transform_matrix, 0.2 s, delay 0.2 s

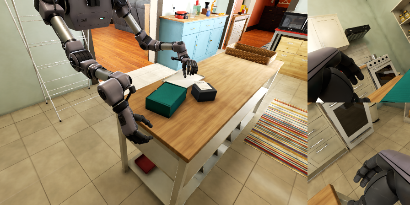R 767 -241 120, 43 66 -62, 59 -72 -36, 34, tips 15 22 124, 23 72 125, 5 72 125, -13 72 122, -33 73 109. L 622 273 145, 47 -59 -65, -60 33 -73, 34, tips 15 -22 124, 23 -72 125, 5 -72 125, -13 -72 121, -34 -73 110. Base. Camera 1064 -591 592, -51 63 -58, 75 66 5
right matrix: 0.683 0.591 0.429 0.767 0.210 -0.721 0.660 -0.241 0.700 -0.361 -0.617 0.120; gripper: 0.034; thumb: 0.015 0.022 0.124; index: 0.023 0.072 0.125; middle: 0.005 0.072 0.125; ring: -0.013 0.072 0.122; little: -0.033 0.073 0.109
left matrix: -0.644 -0.600 0.474 0.622 -0.739 0.328 -0.589 0.273 0.198 -0.730 -0.654 0.145; gripper: 0.034; thumb: 0.015 -0.022 0.124; index: 0.023 -0.072 0.125; middle: 0.005 -0.072 0.125; ring: -0.013 -0.072 0.121; little: -0.034 -0.073 0.110
base: 0.000 0.000 0.000

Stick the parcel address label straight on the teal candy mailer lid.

right matrix: 0.683 0.591 0.429 0.767 0.210 -0.722 0.660 -0.242 0.699 -0.361 -0.617 0.120; thumb: 0.015 0.022 0.125; index: 0.022 0.072 0.125; middle: 0.005 0.071 0.125; little: -0.034 0.072 0.109
left matrix: -0.594 -0.586 0.551 0.625 -0.802 0.381 -0.460 0.365 0.059 -0.715 -0.696 0.141; index: 0.023 -0.071 0.125; little: -0.033 -0.073 0.110
